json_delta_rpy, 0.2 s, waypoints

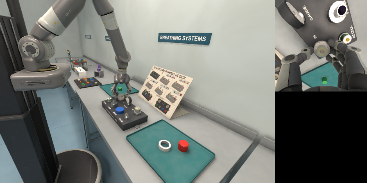R 488 81 83, -5 1 -100, -96 26 5, 50, tips 0 -35 175, 30 28 177, 0 39 179, -30 29 177. Base. Camera 355 -786 487, 26 88 -39, 96 -27 4

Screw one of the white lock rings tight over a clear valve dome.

{"arm": {"position": {"x": 0.5, "y": -0.7, "z": -1.1}, "rotation": {"roll": 0.0, "pitch": 0.0, "yaw": -9.0}, "grip": 0.23, "thumb": {"thumb_x": 0.0, "thumb_y": 8.2, "thumb_z": -2.5}, "index": {"index_x": 0.0, "index_y": 0.8, "index_z": -0.4}, "middle": {"middle_x": 0.0, "middle_y": -12.2, "middle_z": -2.1}, "ring": {"ring_x": 0.0, "ring_y": 0.1, "ring_z": -0.3}}}
